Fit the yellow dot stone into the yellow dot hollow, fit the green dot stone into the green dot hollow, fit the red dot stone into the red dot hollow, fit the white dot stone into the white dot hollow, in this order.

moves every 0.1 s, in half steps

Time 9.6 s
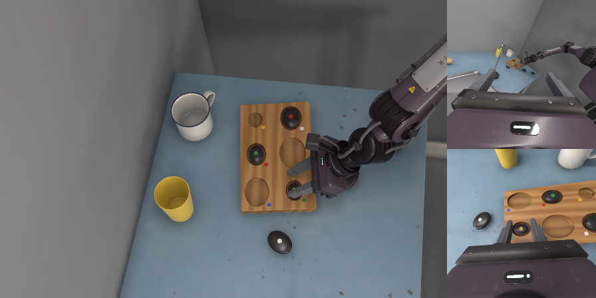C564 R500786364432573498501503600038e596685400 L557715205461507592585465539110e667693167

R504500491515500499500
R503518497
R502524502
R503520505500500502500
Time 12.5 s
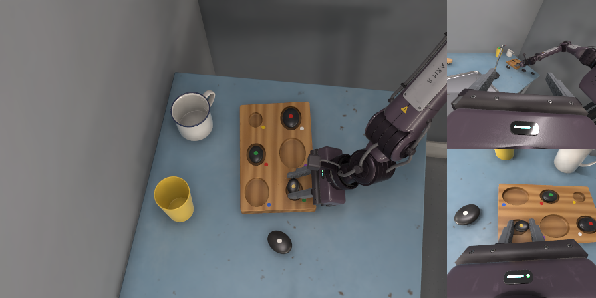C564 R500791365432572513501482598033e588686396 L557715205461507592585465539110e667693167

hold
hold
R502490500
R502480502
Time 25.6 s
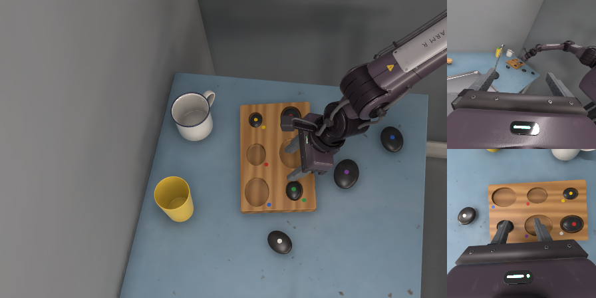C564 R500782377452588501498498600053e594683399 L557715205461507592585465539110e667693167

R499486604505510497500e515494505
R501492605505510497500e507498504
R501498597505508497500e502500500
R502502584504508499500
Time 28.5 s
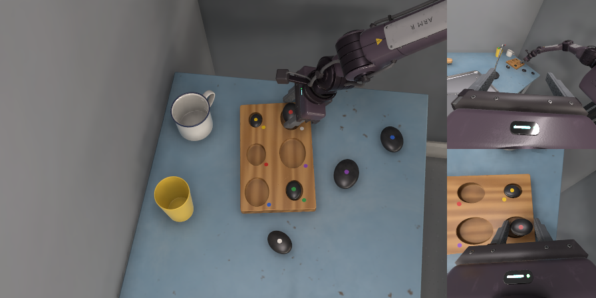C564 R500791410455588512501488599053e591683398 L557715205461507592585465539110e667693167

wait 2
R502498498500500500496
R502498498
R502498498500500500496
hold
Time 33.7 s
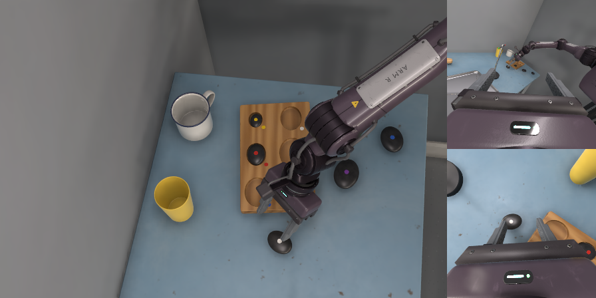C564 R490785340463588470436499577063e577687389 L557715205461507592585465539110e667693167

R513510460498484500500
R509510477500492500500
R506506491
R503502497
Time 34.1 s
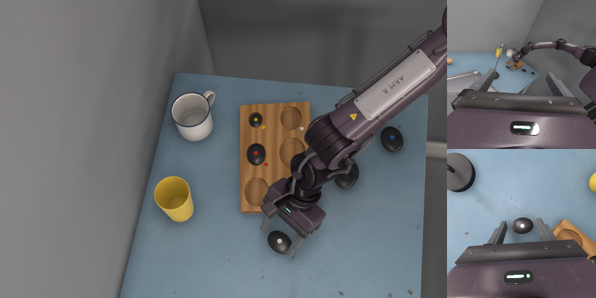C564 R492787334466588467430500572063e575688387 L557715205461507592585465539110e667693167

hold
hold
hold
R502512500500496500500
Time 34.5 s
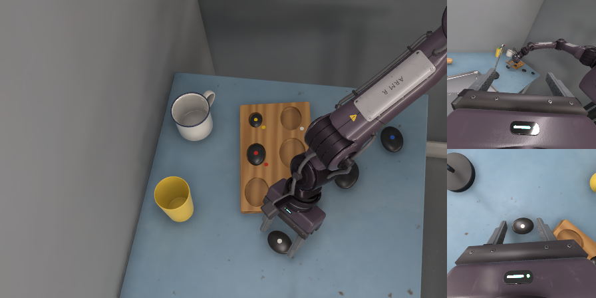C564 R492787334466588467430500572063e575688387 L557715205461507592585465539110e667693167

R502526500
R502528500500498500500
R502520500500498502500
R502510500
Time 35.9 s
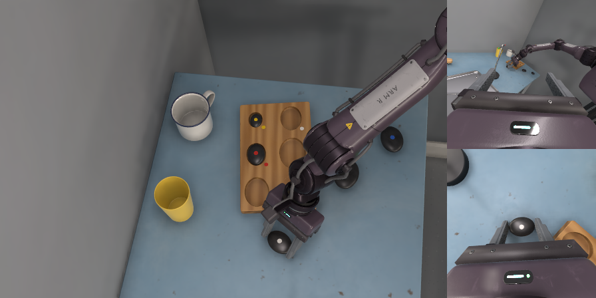C564 R491794334467588466429500570056e572690385 L557715205461507592585465539110e667693167

R502496500500500500496
hold
R502498498500500500496
R504498499
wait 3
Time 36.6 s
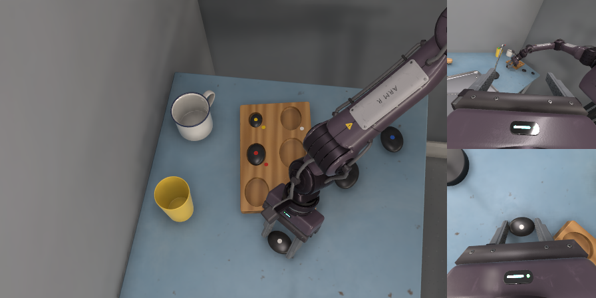C564 R491794334467588466429500570056e572690385 L557715205461507592585465539110e667693167

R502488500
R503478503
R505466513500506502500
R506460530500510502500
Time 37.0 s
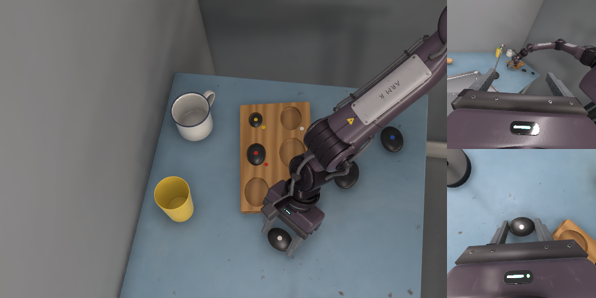C564 R492791335467588466429500570056e574689387 L557715205461507592585465539110e667693167

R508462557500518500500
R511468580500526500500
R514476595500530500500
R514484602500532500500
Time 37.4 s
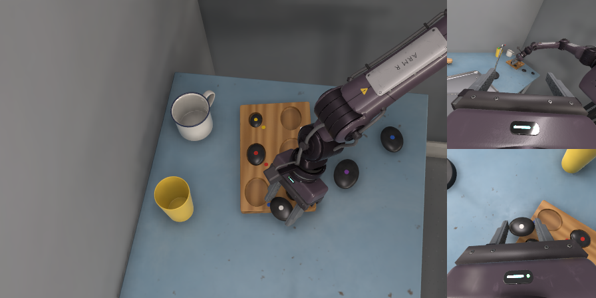C564 R493784349462588472441500581056e583684393 L557715205461507592585465539110e667693167

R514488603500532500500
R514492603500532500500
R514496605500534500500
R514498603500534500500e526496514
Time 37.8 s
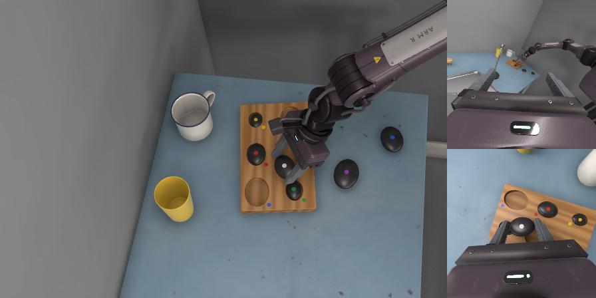C564 R496782372456588482463500593056e590680398 L557715205461507592585465539110e667693167

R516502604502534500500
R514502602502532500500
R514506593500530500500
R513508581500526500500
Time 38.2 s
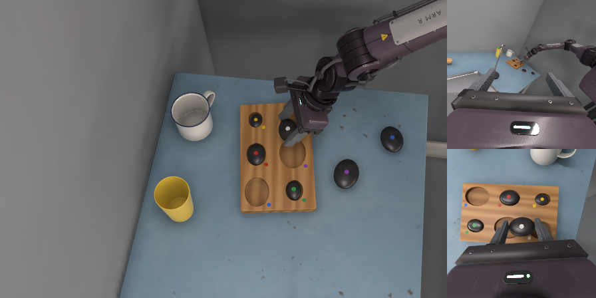C564 R499784397453588495490500599056e595679400 L557715205461507592585465539110e667693167

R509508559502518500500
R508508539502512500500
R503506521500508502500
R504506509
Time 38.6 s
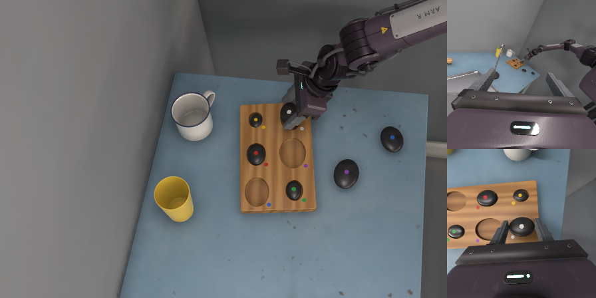C564 R500786407453588500501500600056e594680399 L557715205461507592585465539110e667693167

hold
hold
hold
R504506501
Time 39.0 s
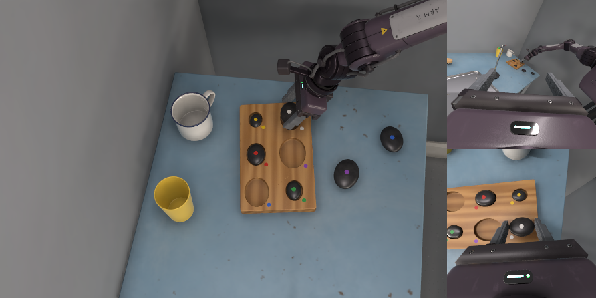C564 R500787407452588500501500600056e594680399 L557715205461507592585465539110e667693167

R503514503
R504514501
R502508498
R502504500
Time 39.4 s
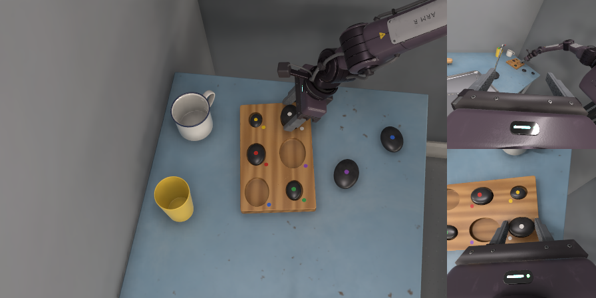C564 R500790408452588500501500600056e592681399 L557715205461507592585465539110e667693167

R502502500500500500510
R502500498500500500509
R502498498
hold
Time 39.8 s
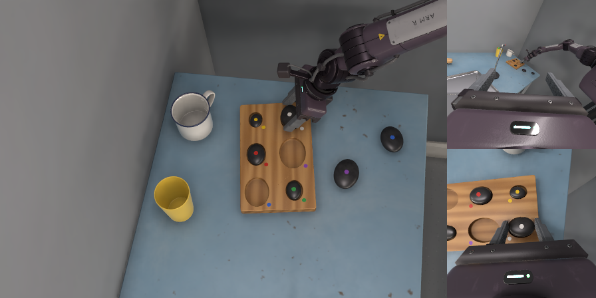C564 R500791408453588500501500600056e592681398 L557715205461507592585465539110e667693167

hold
hold
hold
hold
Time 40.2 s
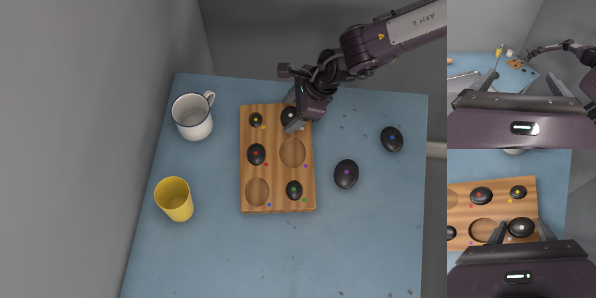C564 R500791408453588500501500600065e592681398 L557715205461507592585465539110e667693167

hold
hold
R504486499
R504474499500500500540
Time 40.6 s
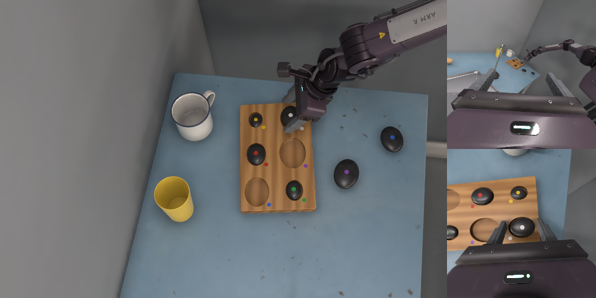C564 R500789407453588500501500600065e592681399 L557715205461507592585465539110e667693167

R509458498500500500540
R514446493500500500540e534488514
R525432487500500500540e548484517
R533424481500500500534e554478516
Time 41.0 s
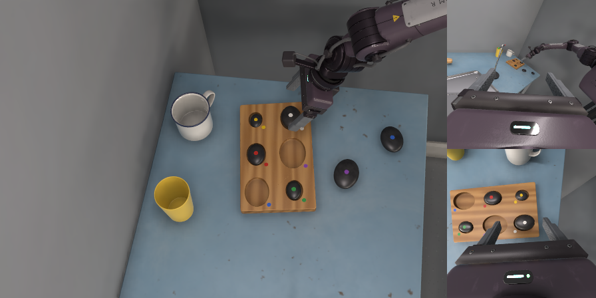C564 R503776405452588500501500600097e601677402 L557715205461507592585465539110e667693167

R537430480
R535438479
R529452482
R519464488
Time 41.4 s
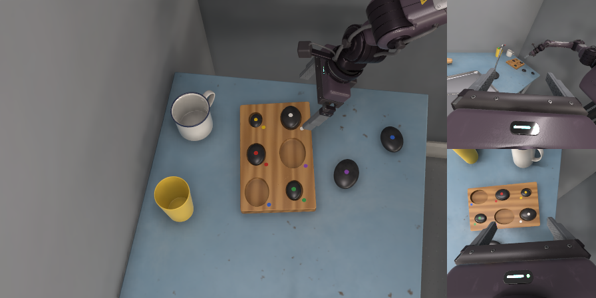C564 R510764401452588501501500600110e611672404 L557715205461507592585465539110e667693167

R510482494
R504494499
hold
hold
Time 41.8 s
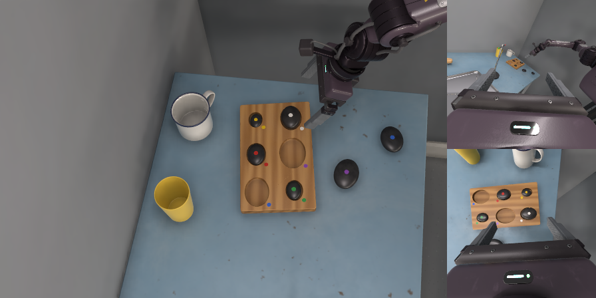C564 R510763401453588500501500600110e613671404 L557715205461507592585465539110e667693167

hold
hold
hold
hold
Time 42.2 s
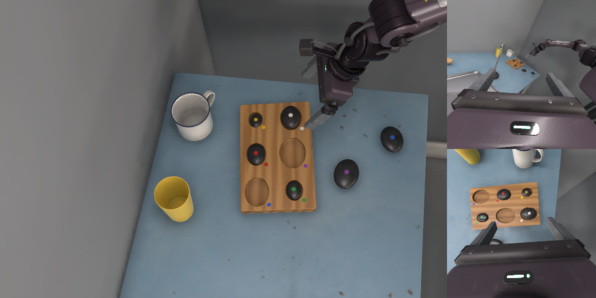C564 R510763401453588500501500600110e613671404 L557715205461507592585465539110e667693167

hold
hold
hold
hold
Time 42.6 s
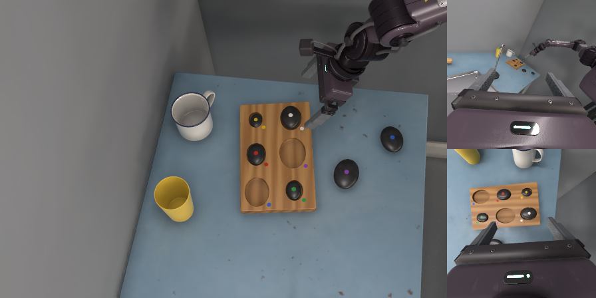C564 R510763401453588500501500600110e613671404 L557715205461507592585465539110e667693167

done
